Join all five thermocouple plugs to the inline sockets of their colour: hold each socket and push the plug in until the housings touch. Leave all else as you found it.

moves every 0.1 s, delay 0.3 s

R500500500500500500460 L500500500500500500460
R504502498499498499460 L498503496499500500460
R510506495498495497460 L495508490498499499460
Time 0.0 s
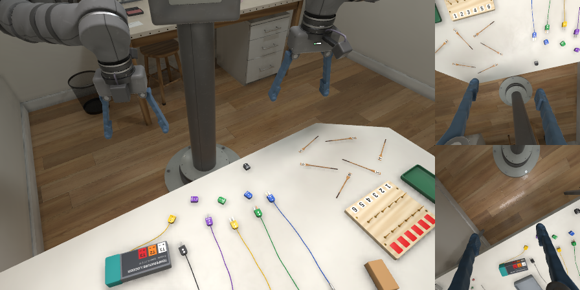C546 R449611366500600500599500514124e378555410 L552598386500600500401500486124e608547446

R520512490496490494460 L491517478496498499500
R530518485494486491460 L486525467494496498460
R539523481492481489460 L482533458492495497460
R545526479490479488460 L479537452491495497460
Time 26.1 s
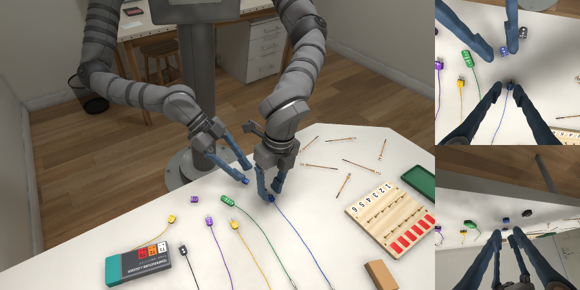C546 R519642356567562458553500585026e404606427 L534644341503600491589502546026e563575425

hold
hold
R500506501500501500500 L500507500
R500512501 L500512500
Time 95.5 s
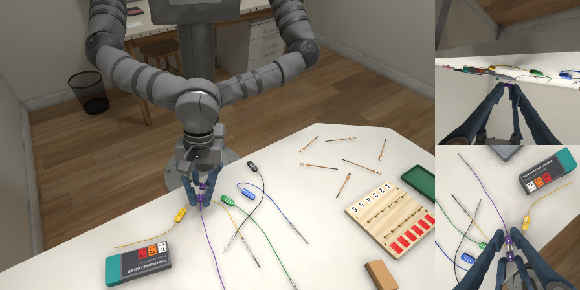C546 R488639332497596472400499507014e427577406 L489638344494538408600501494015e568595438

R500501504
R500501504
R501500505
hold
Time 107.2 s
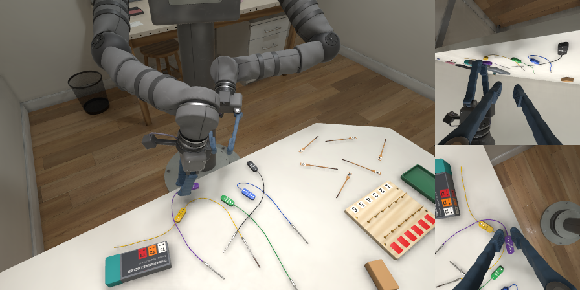C546 R475643345478597496479499598014e431577407 L503625363493539408600501493026e586593447

R498515501 L508493508
R499509500 L504496504
hold
R500500500500500500500
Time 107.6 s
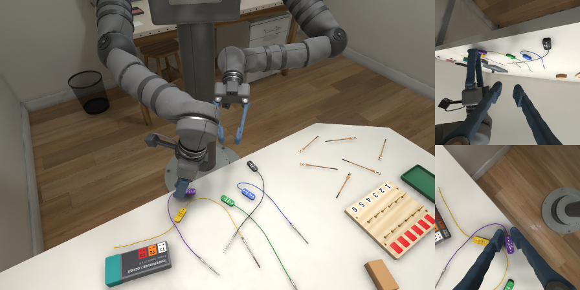C546 R473648346474597501504500600014e434578408 L508621368493539408600501493026e592591450

hold
R500500500
hold
R500500500500500500512
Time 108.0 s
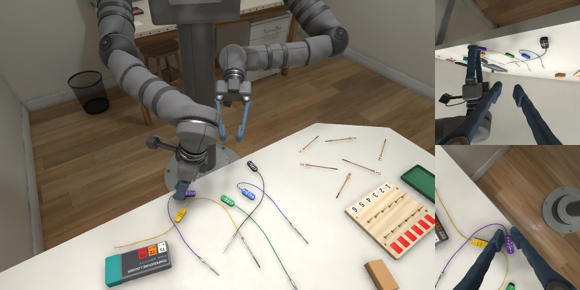C546 R473650346474597501505500600014e435579408 L508620369493539408600501493026e593591451

hold
hold
hold
hold
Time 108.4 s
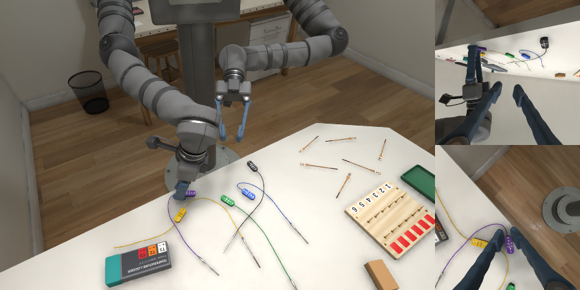C546 R473650346474597501505500600014e435579408 L508620369493539408600501493026e593591451

hold
R499495500
R498487502
R491477508
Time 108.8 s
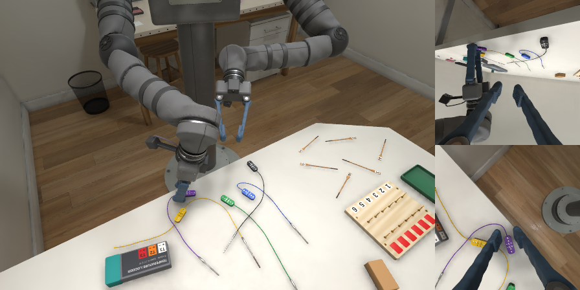C546 R473650346474597501505500600026e435579408 L508620369493539408600501493026e593591451

R479470519e455501496
R470466528e440498496
R465465533 L500500500
R468469530
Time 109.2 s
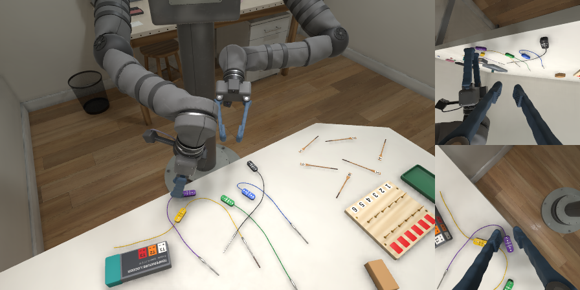C546 R471644348474597501505501600026e432579407 L508620369493539408600501493026e593591451

R475477524
R483486516
hold
R497497503
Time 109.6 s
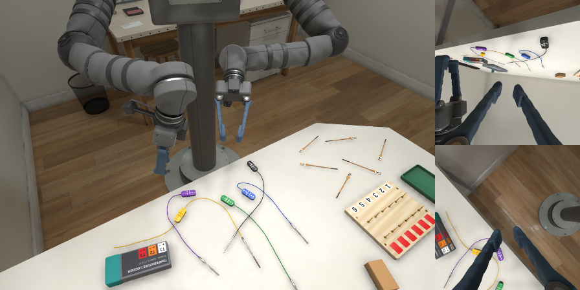C546 R460633358474597499504502600026e410577407 L508620369493539408600501493026e593591451

hold
hold
hold
hold
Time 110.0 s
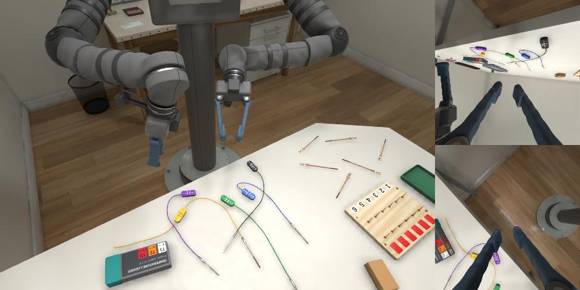C546 R457630361474597501504501600026e404574406 L508620369493539408600501493026e593591451

hold
hold
hold
hold
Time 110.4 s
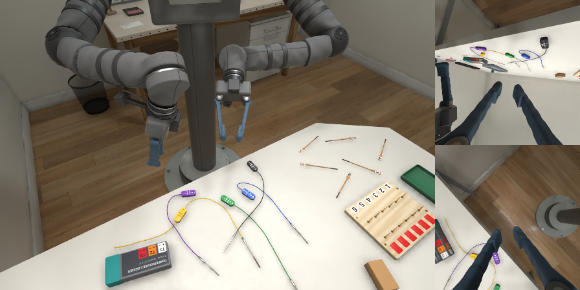C546 R457630361474597501505500600026e404574406 L508620369493539408600501493026e593591451

hold
hold
hold
hold
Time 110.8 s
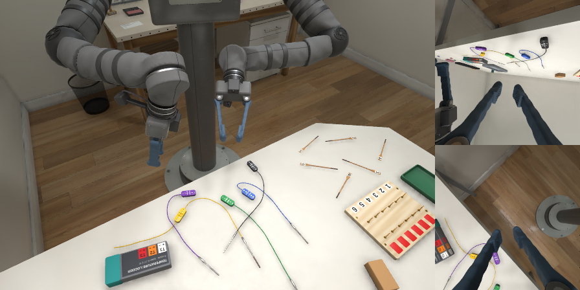C546 R457630361474597501505500600026e404574406 L508620369493539408600501493026e593591451

done
